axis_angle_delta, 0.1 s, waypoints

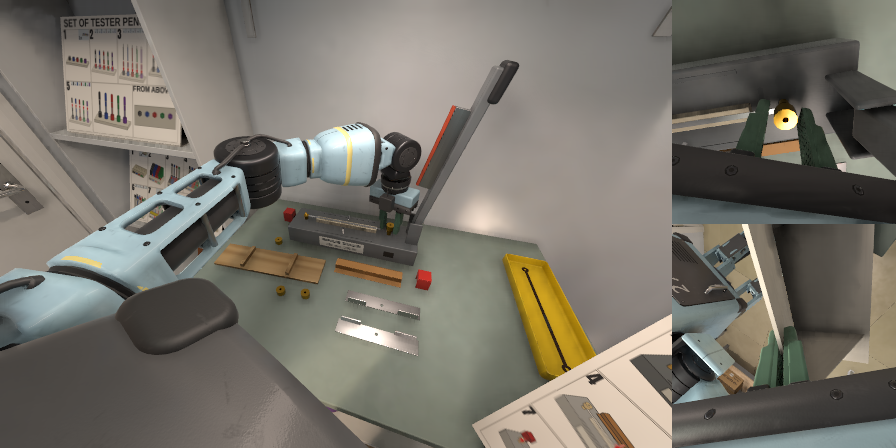R 353 -312 281, -41 28 -87, 72 -49 -50, 3. L 644 218 89, 2 -5 -100, -3 -100 5, 30. Base. Head 37 39. Camera 173 51 485, 62 46 -63, 60 -80 0

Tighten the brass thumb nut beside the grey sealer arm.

right position: -0.1 0.0 0.1; rotation: 0.21 0.26 0.94 0.5; gripper: 0.0
left position: 0.0 0.0 0.0; rotation: -0.02 0.05 1.00 34.5
base: 0.0 0.0 0.0
head: -1.0 -0.5
